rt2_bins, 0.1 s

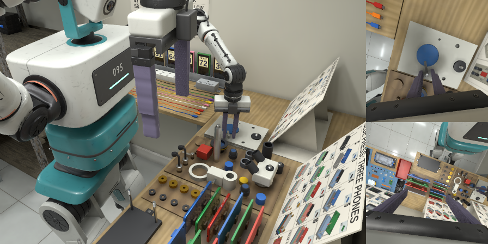R 383 -217 1256, 0 0 -100, 0 100 0, 128. L 406 318 832, 0 0 -100, 96 27 0, 25. Base. Camera 551 -603 1503, -29 78 -55, 94 33 -2

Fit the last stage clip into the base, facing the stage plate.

0 128 128 128 128 128 128 0 128 128 131 128 128 128 204 128 128 128
